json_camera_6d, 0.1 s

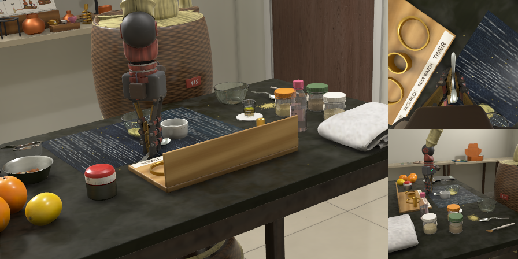R -104 39 1540, 7 95 30, -93 -4 36, 7. Camera 540, -6 -95 -32
{"arm": {"position": [-0.104, 0.039, 1.540], "rotation": [-0.359, 0.307, -0.881, -0.930, -0.045, 0.364], "gripper": 0.007}}

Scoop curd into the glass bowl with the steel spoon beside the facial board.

{"arm": {"position": [-0.104, 0.039, 1.540], "rotation": [-0.358, 0.309, -0.881, -0.931, -0.045, 0.363], "gripper": 0.000}}
